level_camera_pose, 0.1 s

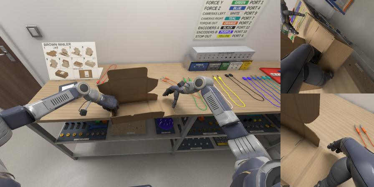R 184 530 486, -35 92 -18, -32 7 95, 96, tips 15 -12 123, 21 104 125, 4 106 125, -12 107 121, -28 104 102. L -172 563 425, 1 97 24, -100 0 5, 4, tips 16 -36 124, 20 -56 126, 3 -53 125, -12 -52 121, -27 -51 109. Base. Head -5 44. Camera 1471, 0 70 72, 100 0 0
R546633371465592482468507595096t500500500i500500500m500500500r500500500l500500500 L457641356501597524400500505004t500500500i500500500m500500500r500500500l500500500 B500500500 E500500

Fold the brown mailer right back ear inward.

R542632375483597484475511596096t500500501i500502500 L457641356501597524400500505000t499481493i500512495m501507497r500501500
